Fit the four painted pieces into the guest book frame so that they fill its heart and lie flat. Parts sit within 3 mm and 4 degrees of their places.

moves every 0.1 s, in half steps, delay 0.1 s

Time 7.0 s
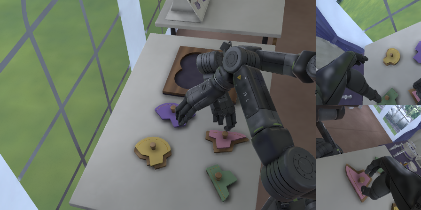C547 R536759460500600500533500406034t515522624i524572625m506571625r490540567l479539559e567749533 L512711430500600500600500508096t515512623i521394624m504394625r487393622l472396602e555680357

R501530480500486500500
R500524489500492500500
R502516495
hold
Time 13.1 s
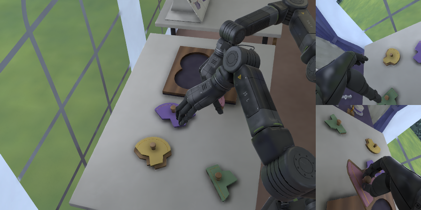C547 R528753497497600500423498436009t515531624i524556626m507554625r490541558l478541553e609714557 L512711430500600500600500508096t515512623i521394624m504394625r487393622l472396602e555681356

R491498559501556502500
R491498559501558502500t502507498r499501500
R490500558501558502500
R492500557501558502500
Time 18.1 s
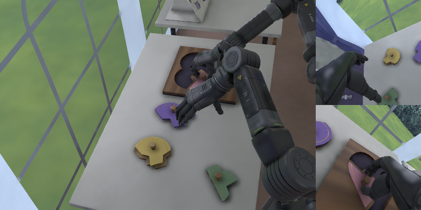C547 R522769533495600504410494544034t515522624i523571625m506571625r490541564l478540558e614700555 L512711430500600500600500507096t515512623i521394624m504394625r487393622l472396602e555681356

R503454497r500499501l501500501 L517478440500512500500
R498450490500498500500 L525472421500516500500
R491454482500496500500r500499501 L529466405500520500500
R484466470500494500500 L527466405500520500500e531502410
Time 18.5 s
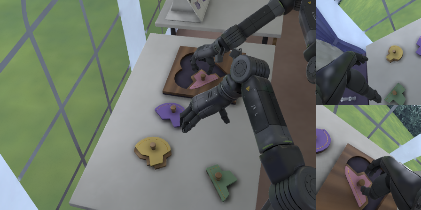C547 R521761532495600504410494543035t515522624i523572625m506572625r490540565l479539559e615697554 L516706417500600500600500498096t515512623i521394624m504394625r487393622l472396602e557681345

R481478467499494498500 L521472423500516500500
R480486465499494498500 L518478441500512500500
R480490465500494500500e465568509 L516482448500510500500
R480488465500494500500e466522501 L514482449500510500500
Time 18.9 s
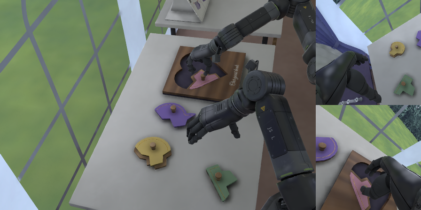C547 R517757525496600504408495539035t515522624i523572625m506572625r490540566l479540559e610704556 L520701402500600500599500487096t515512623i521394624m504394625r487393622l472396602e563682329

R478488461500492500500e466448485 L515482451500510500500
R475486452500490500500 L514482454500510500500
R473488448500490500500 L515484456500508500500
R467490444498490501500 L513484456500508500500
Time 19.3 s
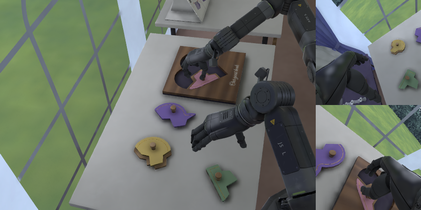C547 R512755517496600504406495534035t515522624i523572625m506572625r490540566l479540559e603699554 L522698393500600500598500480096t515512623i521394624m504394625r487393622l472396602e567684321

R458492431498486501500 L514484454500510500500
R448492411497482499500 L514484454500510500500
R442494400499482498500 L512486461500508500500
R441496399497482499500 L509490475
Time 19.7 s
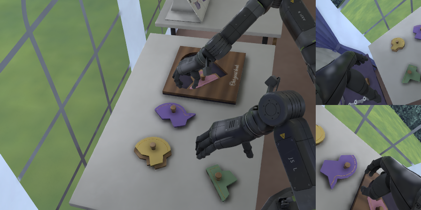C547 R503754502497600502403496524035t515522624i523572625m506572625r490540566l479540559e590685544 L525695384499600500597501474096t515512623i521394624m504394625r487393622l472396602e571687314

R442498400497480499500
R442496402498480501500e422484434
R442498402498480501500e422512445
R442500402498482501500e424534455
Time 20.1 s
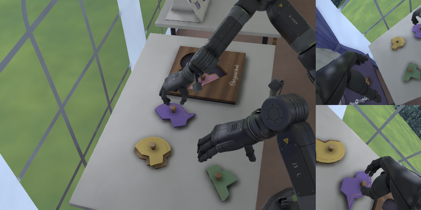C547 R491754482498600501401498511035t515522624i523572625m506572625r490540566l479540559e573677530 L525695382500600500596500473096t515512623i521394624m504394625r487393622l472396602e572687312

R440504403499480498500e423544451
R441504405499482498500e429546451
R448510411497482499500
R453516419498484501500e445532442
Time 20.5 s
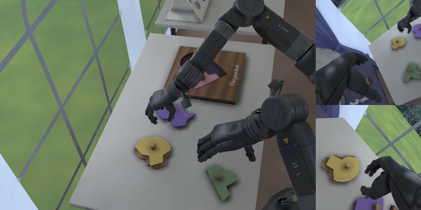C547 R479756462500600501400500498035t515522624i523572625m506572625r490540566l479540559e558684520 L525695382500600500596500473096t515512623i521394624m504394625r487393622l472396602e572687312

R460518432500486500500e451550457
R471522449500490500500e457574478 Le500500500
R482526471e469576493 L502498499
R489524483499498503500e482556498
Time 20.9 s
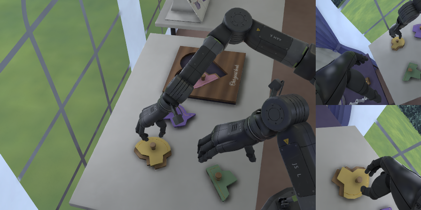C547 R472760450501600501401501489035t515522624i523572625m506572625r490540566l479540559e548694511 L525695382500600500596500473096t515512623i521394624m504394625r487393622l472396602e573687312

R495516493499498503500e492534501
R501512497
hold
hold
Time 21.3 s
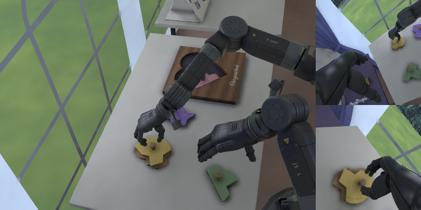C547 R470764448500600500401500488035t515522624i523572625m506572625r490540566l479540559e546702511 L525695382499600500596500473096t515512623i521394624m504394625r487393622l472396602e573687312

hold
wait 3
L504496500
R501498502
hold
